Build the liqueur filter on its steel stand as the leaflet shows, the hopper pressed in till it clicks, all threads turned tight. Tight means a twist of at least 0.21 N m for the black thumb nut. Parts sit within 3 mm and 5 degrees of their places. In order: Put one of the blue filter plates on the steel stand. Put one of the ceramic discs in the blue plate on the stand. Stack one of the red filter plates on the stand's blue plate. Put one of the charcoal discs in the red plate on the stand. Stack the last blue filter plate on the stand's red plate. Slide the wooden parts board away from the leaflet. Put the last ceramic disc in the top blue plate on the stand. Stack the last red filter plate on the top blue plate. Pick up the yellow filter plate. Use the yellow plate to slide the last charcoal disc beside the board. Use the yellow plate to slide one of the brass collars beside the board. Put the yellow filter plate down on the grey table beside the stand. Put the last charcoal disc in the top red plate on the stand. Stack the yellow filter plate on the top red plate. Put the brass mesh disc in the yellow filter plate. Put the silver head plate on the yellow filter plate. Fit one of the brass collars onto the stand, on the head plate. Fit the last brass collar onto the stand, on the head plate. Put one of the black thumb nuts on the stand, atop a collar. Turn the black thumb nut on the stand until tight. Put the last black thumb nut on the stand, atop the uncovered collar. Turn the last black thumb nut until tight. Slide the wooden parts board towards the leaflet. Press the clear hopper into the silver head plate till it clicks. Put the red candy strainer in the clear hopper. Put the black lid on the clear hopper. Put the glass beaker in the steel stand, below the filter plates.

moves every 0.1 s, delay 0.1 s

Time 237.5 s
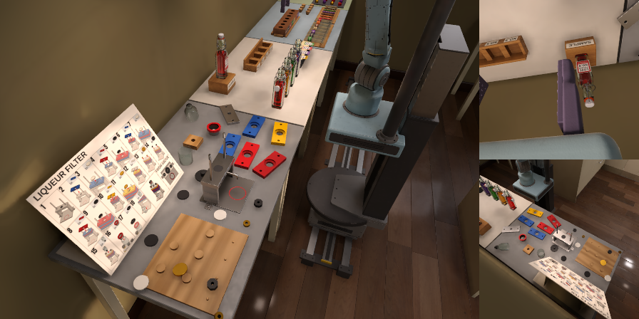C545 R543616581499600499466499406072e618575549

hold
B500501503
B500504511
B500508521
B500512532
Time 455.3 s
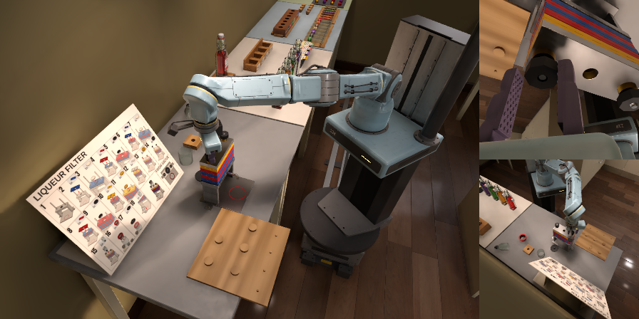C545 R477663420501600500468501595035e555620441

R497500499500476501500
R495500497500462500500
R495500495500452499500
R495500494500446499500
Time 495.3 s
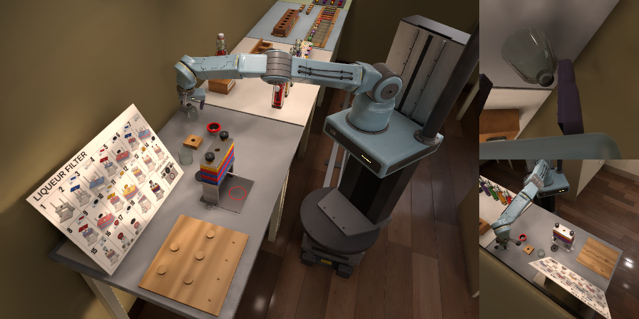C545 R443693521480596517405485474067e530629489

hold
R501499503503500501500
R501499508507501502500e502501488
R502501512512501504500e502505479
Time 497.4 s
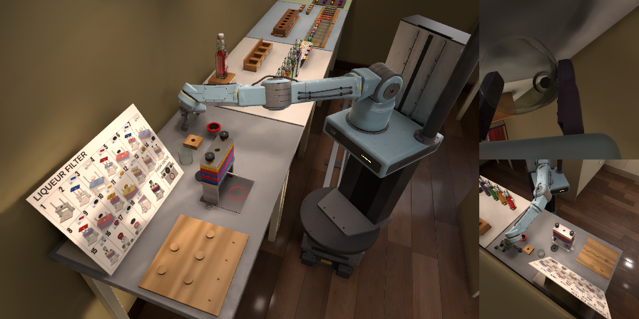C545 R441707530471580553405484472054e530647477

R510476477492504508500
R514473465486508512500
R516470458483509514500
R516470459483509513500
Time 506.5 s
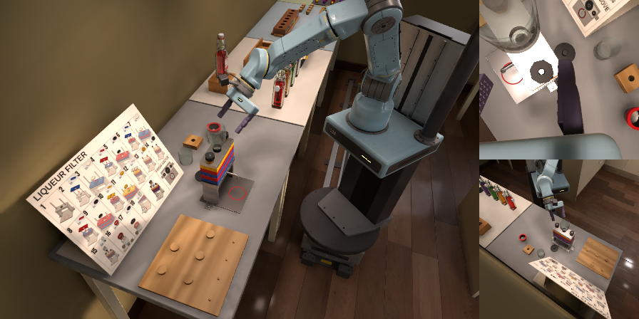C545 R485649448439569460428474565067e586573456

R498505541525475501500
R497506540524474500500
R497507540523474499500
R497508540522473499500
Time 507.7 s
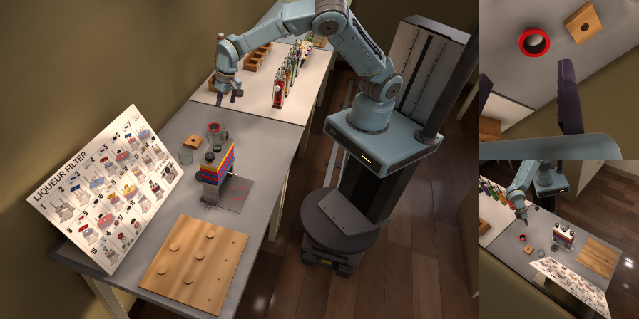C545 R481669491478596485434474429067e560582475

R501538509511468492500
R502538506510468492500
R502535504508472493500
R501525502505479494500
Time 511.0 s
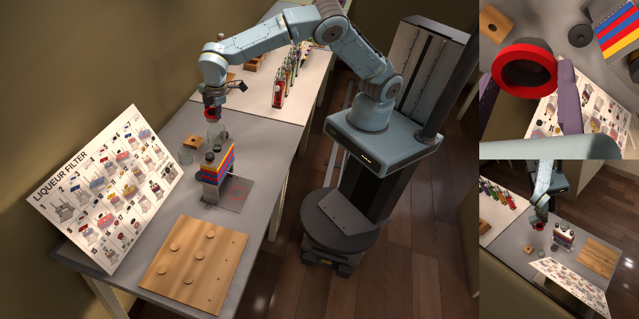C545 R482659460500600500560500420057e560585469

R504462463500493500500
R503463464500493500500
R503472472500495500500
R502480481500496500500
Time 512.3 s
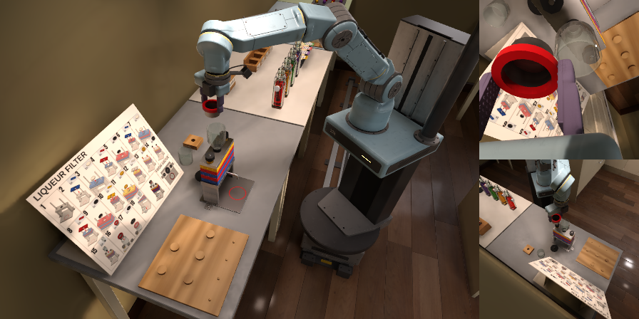C545 R485637437500600500571500430057e563586462

R507505471
R504509483
R501510493
R500508498
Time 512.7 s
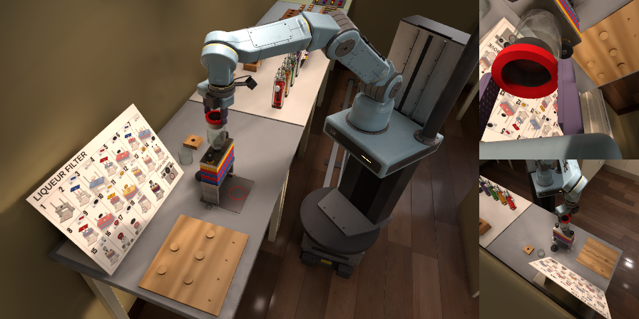C545 R488638425500600500571500430057e563590457

R500505500
hold
hold
hold
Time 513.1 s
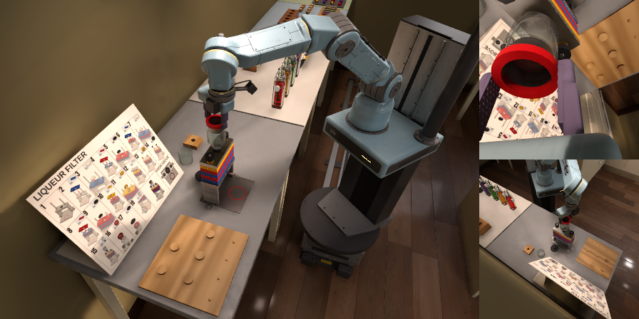C545 R488641424500600500571500430057e563590456

R500506501
R500511500
R500512500
R500509500500500500510
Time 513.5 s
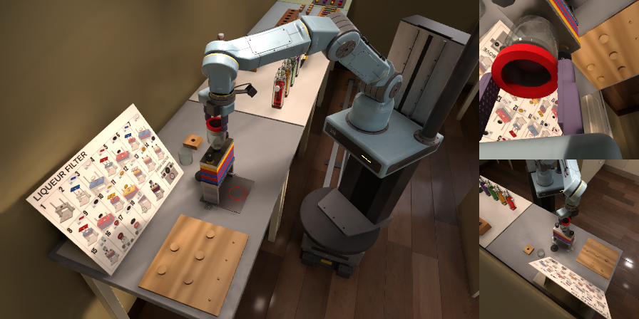C545 R488643424500600500571500430057e563590456

R500505500
hold
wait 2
R501499500
R502498499
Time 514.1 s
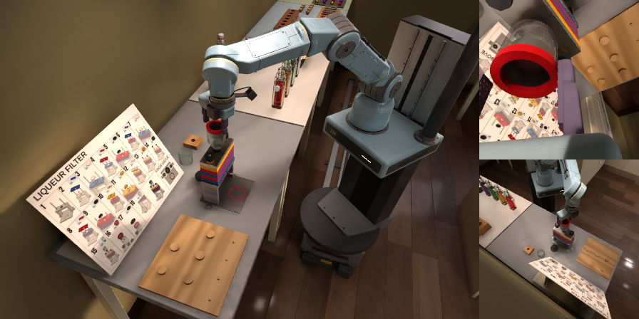C545 R488646424500600500571500430067e563590456

R501491499500499500500
R499482500499497500500
R496471507497492500500
R492466516496488499500
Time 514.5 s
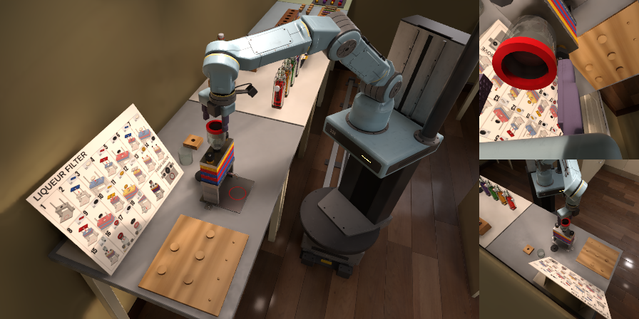C545 R489642424500600500573500431067e563589456

R485482528495485499500
R480506535495484499500
R480523536494484499500
R482531534494484500500
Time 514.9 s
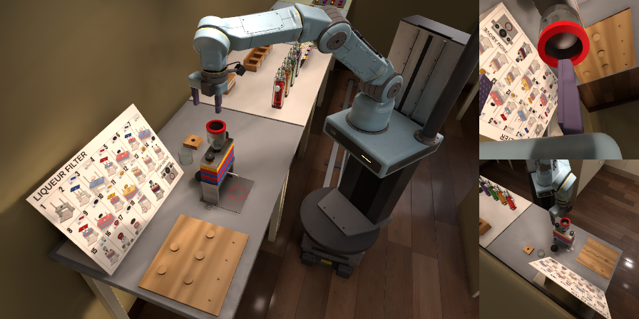C545 R483635434502600493585495448067e558589465

R485538529495484501500e488505517
R487542524495485501500e488508514
R490546519494485501500
R492546516494484501475
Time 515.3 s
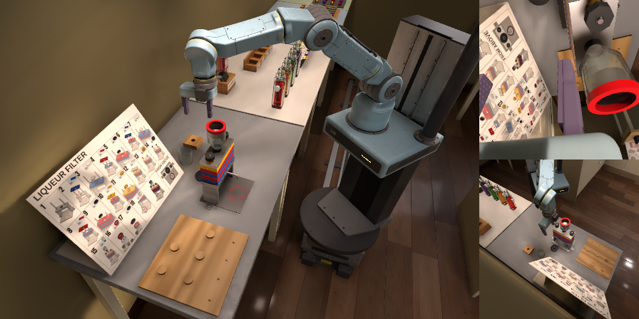C545 R476651447504599486595492470067e552591474

R494547512494484502500
R495550509494485502500
R496549507494485503500
R498549504494485503500
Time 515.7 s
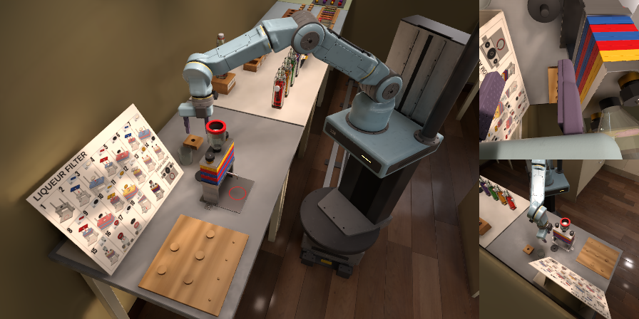C545 R472672453506597478600493495047e545598480

R499550503494485503500
R499548502494486503500
R500537501495489503500
R500524500497493502500
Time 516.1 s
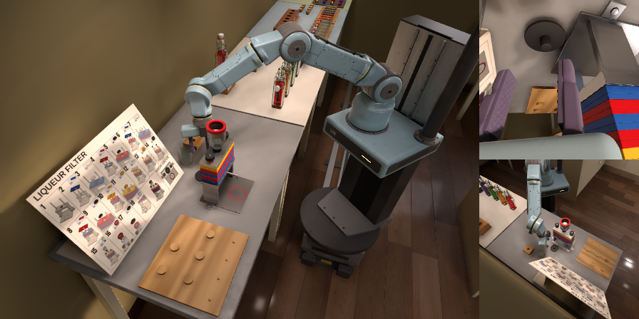C545 R472690454507596471599497515042e538608486

R500512499
R500504500500499500500
hold
hold
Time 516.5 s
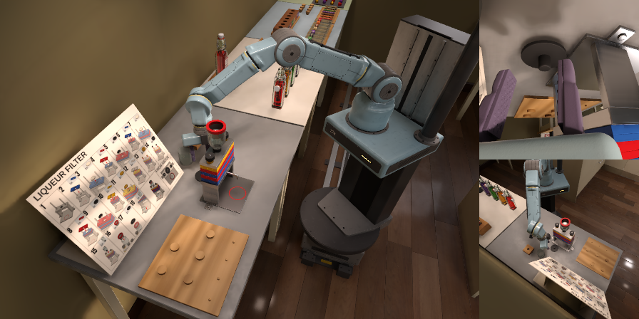C545 R471700454508595469597500524042e536611487

R496501492500500500486
R494503483
R496512476
R499520476
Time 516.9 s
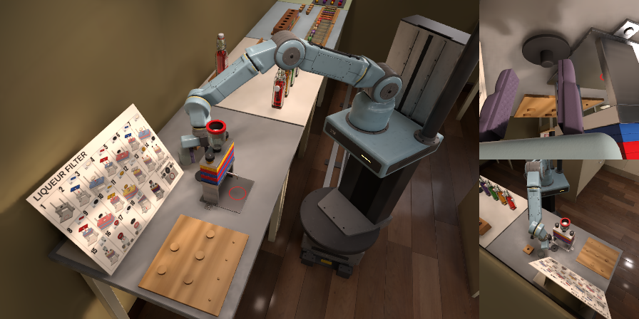C545 R471700452508595468597500524039e536614485

R501521484e498515485
R501516493e499510491
R500508499e499505499
hold
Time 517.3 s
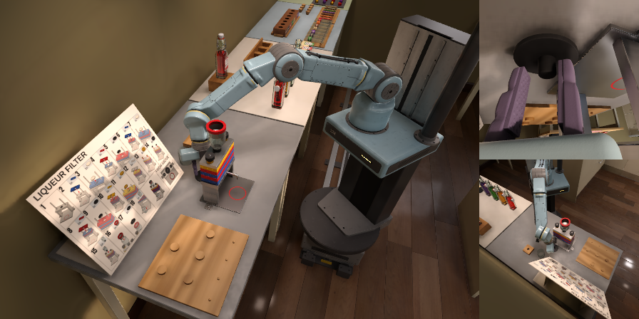C545 R470708443508595469597500524028e535620479

hold
R500499500500500500484
hold
hold
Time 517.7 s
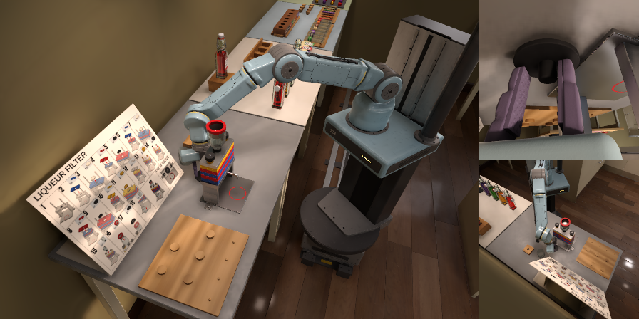C545 R470709443508595469597500524025e534621480

hold
R500499500
R500490500500500500497
R500479500
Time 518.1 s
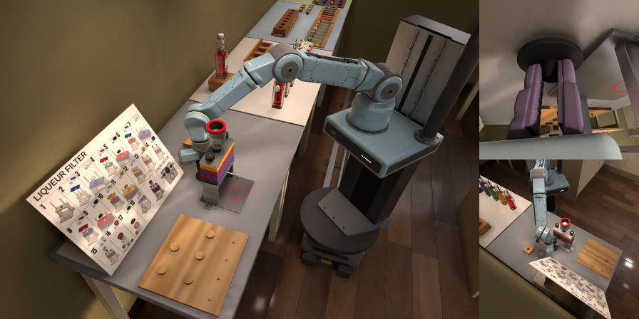C545 R470708443508595469597500524015e534621480

R500463500
R500453500
R500447500
R501447500
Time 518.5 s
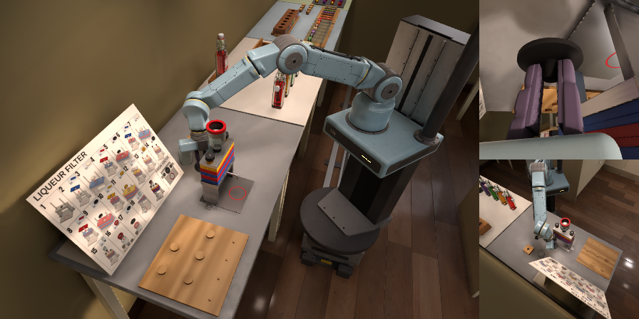C545 R470694443508595469597500524014e537612480

R500447499
R500447499
R500446499
R501447499
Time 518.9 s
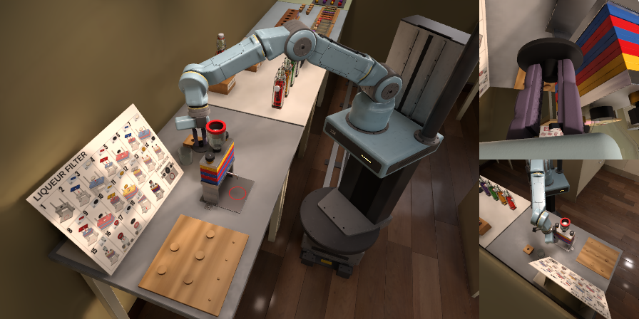C545 R470674443508595469597500524014e542602481

R502448499
R503449497
R506450493
R509456488
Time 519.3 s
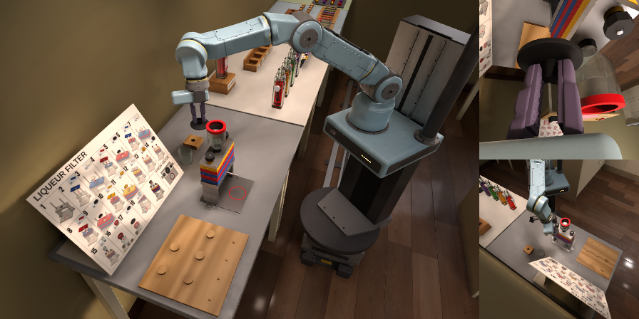C545 R471650443508595469597500525014e545597481

R509476484
R507499483500501500500
R503506488
hold
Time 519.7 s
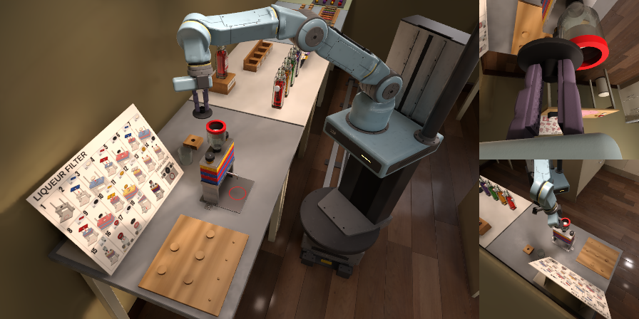C545 R475636438508595469597500525014e548594478

R500500501
hold
hold
R507500495
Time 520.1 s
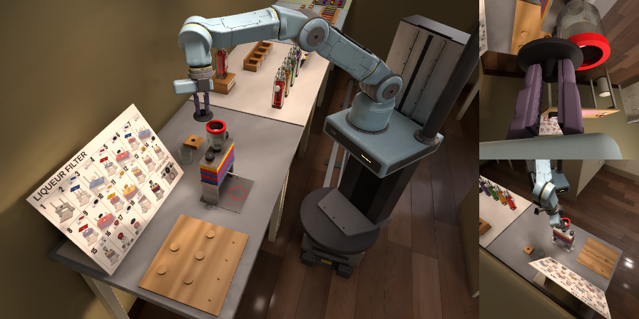C545 R475637436508595468597500524014e548594478

R515500490499500500500
R523502486e520477494
R522506486499499501500
R514508491
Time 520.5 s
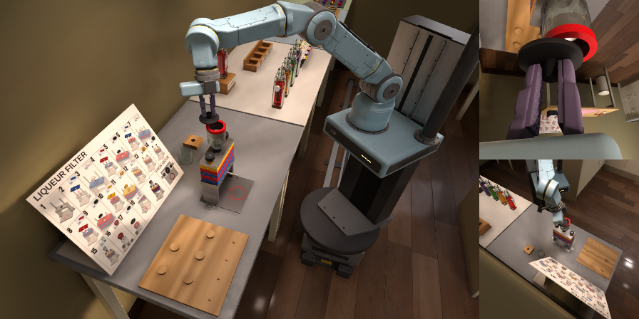C545 R480637433508594468597500524014e554588477

R505508498
hold
hold
R500500500
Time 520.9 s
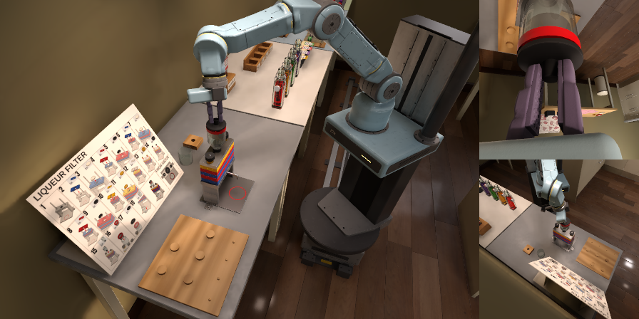C545 R485641430507594467597501525014e557585476

hold
hold
hold
R500501500
R500502500500500500513
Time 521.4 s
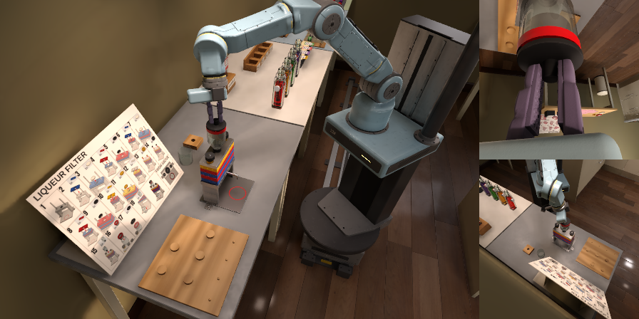C545 R485641430507594467597501525014e557585476

hold
hold
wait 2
R501500500
R502498501
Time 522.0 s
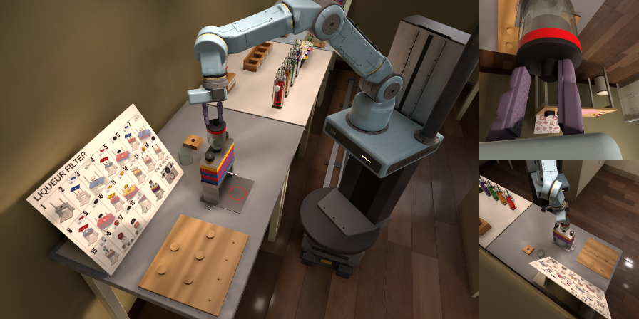C545 R485641430507594467597501525028e557585476

R502490502500501500500
R499484505501504500500
R494491519503513499500
R490504533505523498500
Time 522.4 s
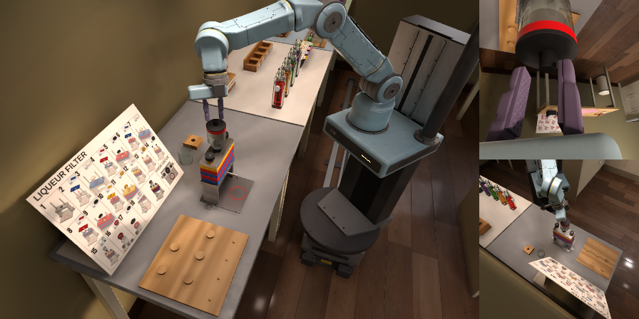C545 R486638431507594467597501523028e558583477

R488520538505528497500
R488532535505529498500
R488540532505529498500
R488542529504529499536
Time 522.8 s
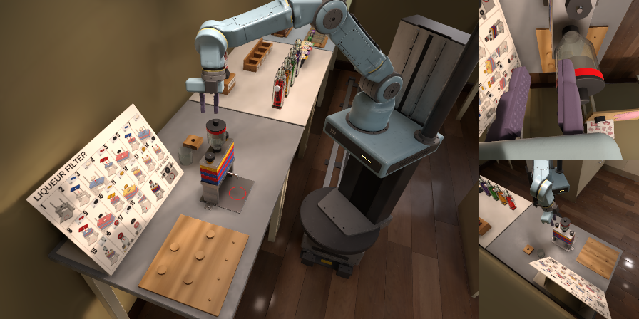C545 R480645446499596473599497483028e559582479

R488543525503529500500
R488545520503529501500
R487548516502530501500
R487549511501530501500e489522481
